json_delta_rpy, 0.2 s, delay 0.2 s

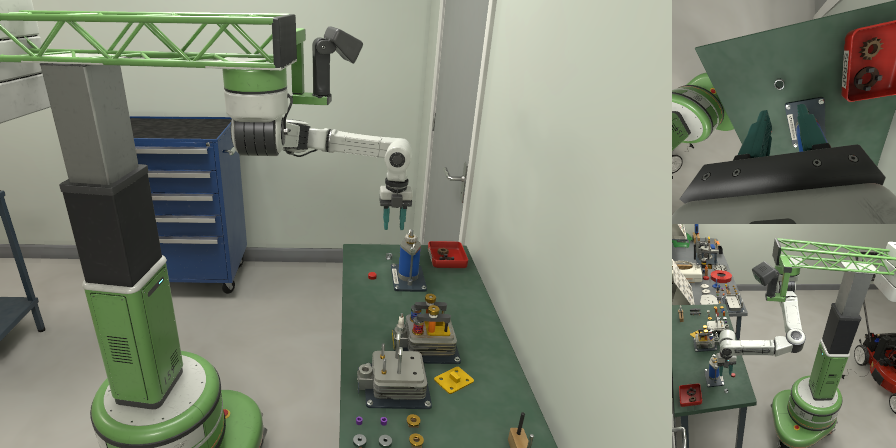R 646 310 131, -1 -1 -100, 99 14 -1, 38. Base. Camera 694 -1088 807, -15 89 -44, 99 17 0

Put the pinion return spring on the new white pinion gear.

{"arm": {"position": {"x": -1.4, "y": 2.0, "z": -31.6}}}
